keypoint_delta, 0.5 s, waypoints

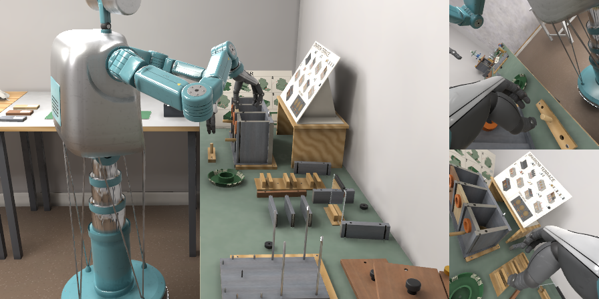R 88 484 1717, 0 100 0, 88 0 47, 60, tips 15 9 124, 24 84 126, 7 84 125. L -46 662 1953, 7 100 0, -4 1 100, 30, tips 15 -24 124, 24 -70 125, 6 -70 125. Base. Camera 788, 1 36 93, 100 -2 0

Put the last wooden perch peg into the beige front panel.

R500500500504500502496500498t500500500 L502575499501500506502500497t500500500i500500500m500500500 B500500500
